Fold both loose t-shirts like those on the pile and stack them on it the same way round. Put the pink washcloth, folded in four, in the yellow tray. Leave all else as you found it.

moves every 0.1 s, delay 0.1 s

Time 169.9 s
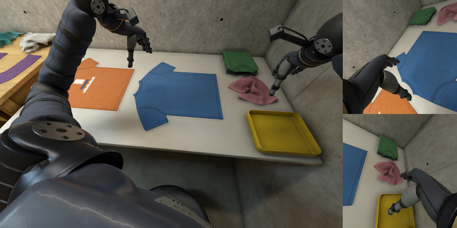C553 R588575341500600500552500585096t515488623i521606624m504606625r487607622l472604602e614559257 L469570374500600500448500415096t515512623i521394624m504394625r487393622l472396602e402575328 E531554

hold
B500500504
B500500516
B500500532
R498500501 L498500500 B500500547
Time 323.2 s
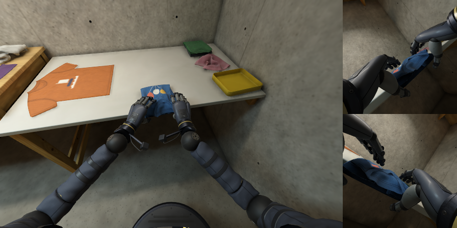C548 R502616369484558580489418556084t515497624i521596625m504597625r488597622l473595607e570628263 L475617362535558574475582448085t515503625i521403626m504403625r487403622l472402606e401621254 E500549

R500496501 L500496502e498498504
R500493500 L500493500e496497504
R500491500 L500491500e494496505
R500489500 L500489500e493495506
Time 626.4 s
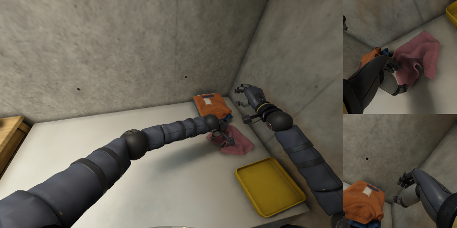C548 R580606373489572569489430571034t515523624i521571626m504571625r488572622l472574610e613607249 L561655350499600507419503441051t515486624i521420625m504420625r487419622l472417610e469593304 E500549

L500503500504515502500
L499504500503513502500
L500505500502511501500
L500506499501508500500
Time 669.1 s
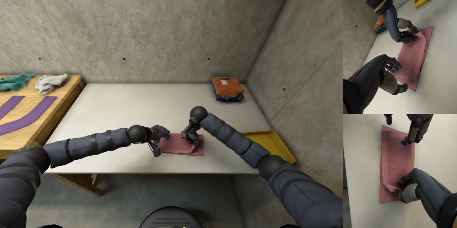C548 R530658340544585470437553557005t515536625i521556626m504555626r488549622l473551609e582609288 L485655340497600509425504434050t515486624i521421625m504421625r488420621l472418609e394595290 E500549

L492500496
L492501496
L493502496
L493503496
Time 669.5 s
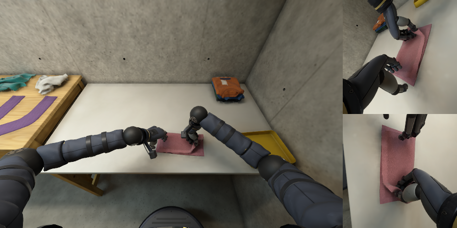C548 R530658340544585470437553557005t515536625i521556626m504555626r488549622l473551609e582609288 L482655339497600509425504434050t515486624i521421625m504421625r488420621l472418609e391594288 E500549

L495502497
hold
hold
L502500500500500501500
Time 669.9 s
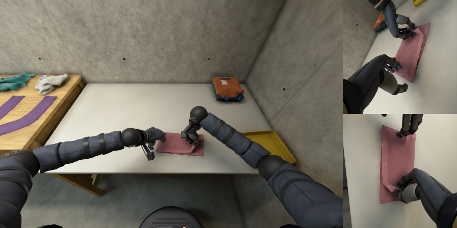C548 R530658340544585470437553557005t515536625i521556626m504555626r488549622l473551609e582609288 L480656338497600508425504434050t515486624i521421625m504421625r488420621l472418609e390594287 E500549

L510500502
L518501505499500501500
L521501506499500502500
L520502505499500502500
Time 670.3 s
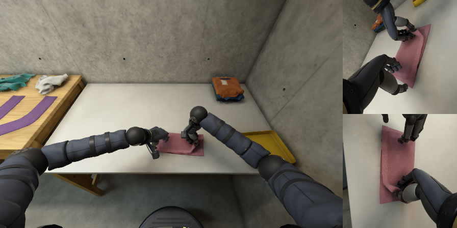C548 R530658340544585470437553557005t515536625i521556626m504555626r488549622l473551609e582609288 L487656339495600507425501434050t515486624i521421625m504421625r488420621l472418609e396596291 E500549

L515502503
L511503502
L507504502500500500500
L504506501
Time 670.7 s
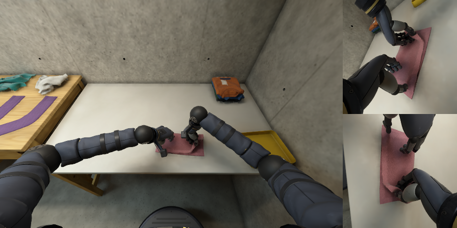C548 R530658340544585470437553557005t515536625i521556626m504555626r488549622l473551609e582609288 L492658341494600507425500434050t515486624i521421625m504421625r488420621l472418609e402598293 E500549

L503508501
L503508501
L502507501
L501505500
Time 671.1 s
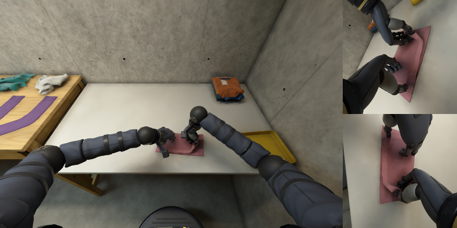C548 R530658340544585470437553557005t515536625i521556626m504555626r488549622l473551609e582609288 L493661341494600507425500434050t515486624i521421625m504421625r488420621l472418609e403599293 E500549

R499500501
R498501502500500501500 Lt500499500
R497501503501500502500
R496502504502500502500 Li500498500
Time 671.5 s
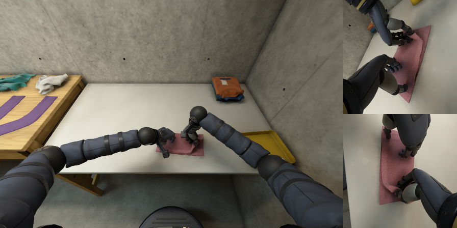C548 R529658341543585471436552557005t515536625i521556626m504555626r488549622l473551609e582610288 L493661341494600507425501434050t515487624i521422625m504421625r488420621l472418609e403600293 E500549

R495501504502500502500
R495501504502500502500
R496501504503500503500 Lt501498500
R496501504503500504500 Li501498501
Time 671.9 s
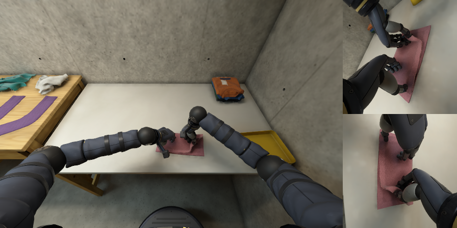C548 R527659342540588474434547559005t515536625i521556626m504555626r488549622l473551609e582610288 L493661341494600507425501434050t515486624i521421625m504421625r488420621l472418609e403600293 E500549

R497501503504500505500 Lm500499501
R497501503504500505500
R497501503505500506500
R497501503505500506500
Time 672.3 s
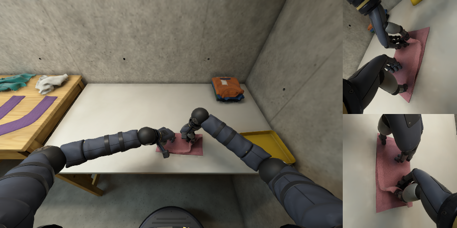C548 R525659344533592480431538561004t515536625i521556626m504556626r488549622l473551609e584611286 L493661341495600507425501434050t515486624i521421626m504421626r488420621l472418609e403600293 E500549

R499501502503500504500
Li500498500
hold
hold
R502494499500500499500
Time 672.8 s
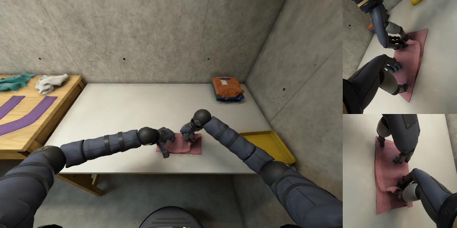C548 R525660345530594482430534562004t515537625i521556626m504556626r488549622l473551609e585612284 L493661341495600507425501434050t515486624i521421626m504421626r488420621l472418609e403600293 E500549

R504488498
R504485498499500499500 Li501498499
R503485498498500499500 Lm500500499
R502486499498500499500
